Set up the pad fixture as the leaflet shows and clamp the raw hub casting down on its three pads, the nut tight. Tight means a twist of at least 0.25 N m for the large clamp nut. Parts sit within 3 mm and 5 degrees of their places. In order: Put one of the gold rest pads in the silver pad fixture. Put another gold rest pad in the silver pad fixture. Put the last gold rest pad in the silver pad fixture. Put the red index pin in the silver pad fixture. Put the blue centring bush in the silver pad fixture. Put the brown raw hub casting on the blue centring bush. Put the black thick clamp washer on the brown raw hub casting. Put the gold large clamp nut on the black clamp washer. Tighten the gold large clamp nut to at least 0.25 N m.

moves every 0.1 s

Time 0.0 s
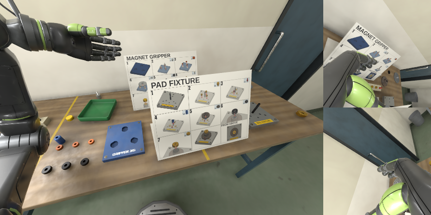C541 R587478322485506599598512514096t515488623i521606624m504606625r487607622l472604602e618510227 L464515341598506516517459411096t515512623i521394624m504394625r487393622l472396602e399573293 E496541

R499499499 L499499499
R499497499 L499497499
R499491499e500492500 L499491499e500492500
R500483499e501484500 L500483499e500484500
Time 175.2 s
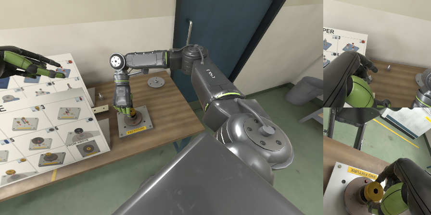C551 R462606331500600501492501400020t514522624i515571625m507543572r490540564l479539558e531551347 L419547325557568546563500422040t515491624i515415625m506457574r490460566l478461559e378549222 E461551

R502499499500549501500m500500497r500500497e544496502
R502499499499550501500m500500497r500500497l501500497
R502498499500551500500t504514497i501487497m500500497
R501498499500548500500m500500497r500500497e536488495
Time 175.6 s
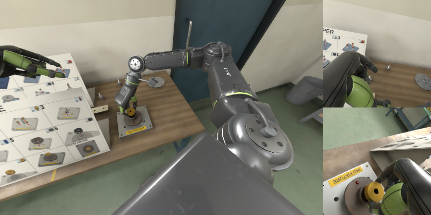C551 R462606331501600501427501432020t513522624i515571625m507543568r491540560l480539555e549549346 L419547325557568546563500422040t515491624i515415625m506457574r490460566l478461559e378549222 E461551

R501498498500542501500m500500497r500500497l500500498
R501498498500539501500e519482495
R501498498500536501500m500500497r499501498l500501498
R501498498500534500500
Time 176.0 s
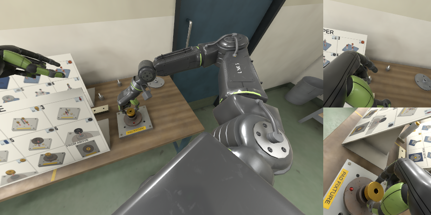C551 R462606331500600500403500477020t514523624i515571625m507543565r491540558l479539553e558542344 L419546325557568546563500422040t515491624i515415625m506457574r490460566l478461559e378549222 E461551

R501499497500533500500e501486498
R501499497500533500500t504513498m500501499r500501499l500501499
R501498497500533500500
R501498498501535500500e483498502
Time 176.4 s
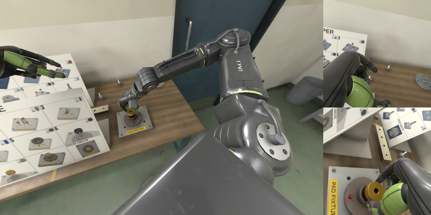C551 R462606331500600499405500532020t514523624i514572625m507544563r490541557l479541552e558539344 L419547325557568546563500422040t515491624i515415625m506457574r490460566l478461559e378549222 E461551

R500499498501541499500m500501499r500502499l500501499
R500499498501547499500
R500499498501549500500e451496503
R500499498501550500500
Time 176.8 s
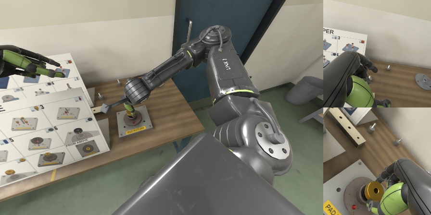C551 R462606331499600499448500585020t515523624i514572625m507545563r490543556l478542551e543537346 L419546325557568546563500422040t515491624i515415625m506457574r490460566l478461559e378549222 E461551

R500499499501550499500
R500498499501548499500e449500494
R500498499501532499500
hold
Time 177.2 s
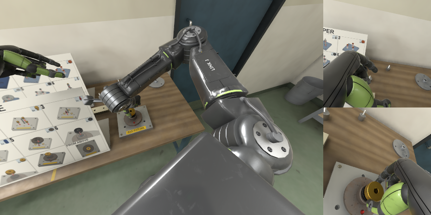C551 R463606331500600500501500600020t515523624i514572625m507545563r490543556l478542551e525537344 L419547325557568546563500422040t515491624i515415625m506457574r490460566l478461559e378549222 E461551

hold
hold
hold
Rt501512497i502485497
Rt500507499i501492499
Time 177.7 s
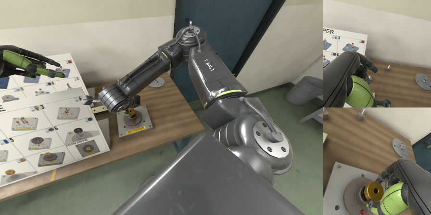C551 R462606331500600500501500600020t515523624i514571625m507545563r490543556l478542551e524537344 L419546325557568546563500422040t515491624i515415625m506457574r490460566l478461559e378549222 E461551

R500499499501497500500t500501500i500499500
R501499499500486500500t500498500i500502500
R501499499500468500500t501496500i500504500
R501499499500455500500t500494500i500505500m500499502r500499502l500499501
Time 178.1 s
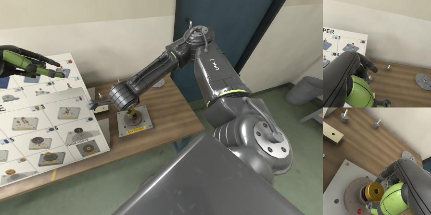C551 R462606331501600500469500595025t516520624i514575625m507545563r490543556l478542551e530537345 L419547325557568546563500422040t515491624i515415625m506457574r490460566l478461559e378549222 E461551

R502499499500450500500t500494500i501505500m500499506r500499504l500498504e553501503
R502499499499449501500t500497500i501502500m500498507l501497504
R501499498499450501500t500499500m500499507r500499506l501499505e546501496
R501499499500454501500m500500506
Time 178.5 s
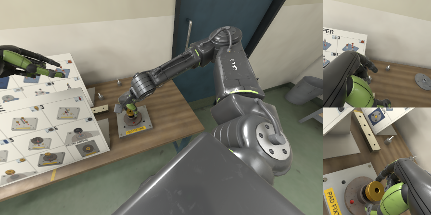C551 R462606331501600500417501556030t516516624i515578625m507543570r490541560l479539555e551538345 L419546325557568546563500422040t515491624i515415625m506457574r490460566l478461559e377549222 E461551

R501499499500460501500r500499505l500500503e523495495
R501499499499465501500t499500500r500500502
R500498500499467501500r500500502l500500502
R500499500500469500500
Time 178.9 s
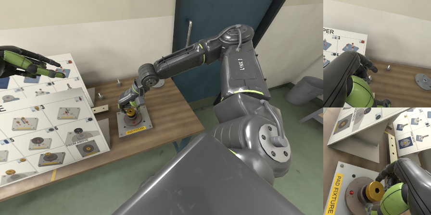C551 R463606331501600500400501498030t515516624i515578625m507544574r490541565l479539559e558536343 L419547326557568546563500422040t515491624i515415625m506457574r490460566l478461559e378549222 E461551

R499498500500470501500e499513503
R499498499500469501500e497526505
R500499499500464500500e492533506
R501500499500458500500e483533506
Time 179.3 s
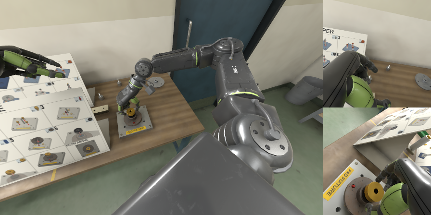C551 R462605331501600500414501449030t515516624i515578625m507544574r490541566l479539559e556545345 L419546325557568546563500422040t515491624i515415625m506457574r490460566l478461559e378549222 E461551

R500500499500454500500
R500499499500451500500
R500498498500449500500
R500500498500449500500e453504500
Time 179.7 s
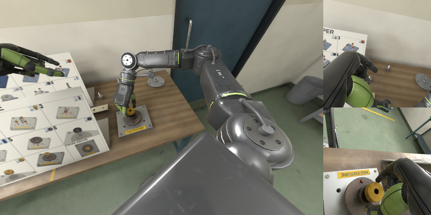C551 R462605331500600500471500404030t515516624i515578625m507544574r490541566l479539559e542552347 L419546325557568546563500422040t515491624i515415625m506457574r490460566l478461559e378549222 E461551

R500500499501449500500
R500499500501449500500e453494495
R501500500501463499500
R501498500501483499500
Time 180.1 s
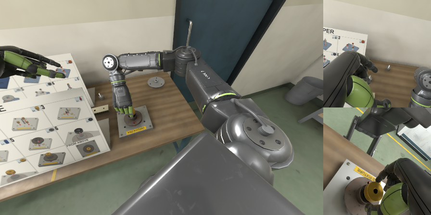C551 R463606331500600499531499405030t515516624i515578625m507544574r490541566l479539559e525552346 L419547325557568546563500422040t515491624i515415625m506457574r490460566l478461559e378549222 E461551

hold
hold
R501500499
hold
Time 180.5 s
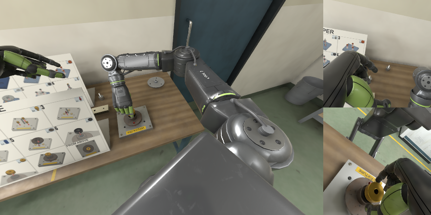C551 R462606331500600500532500405030t515516624i515578625m507544574r490541566l479539559e523552345 L419547325557568546563500422040t515491624i515415625m506457574r490460566l478461559e378549222 E461551

hold
hold
R501500499
hold
hold
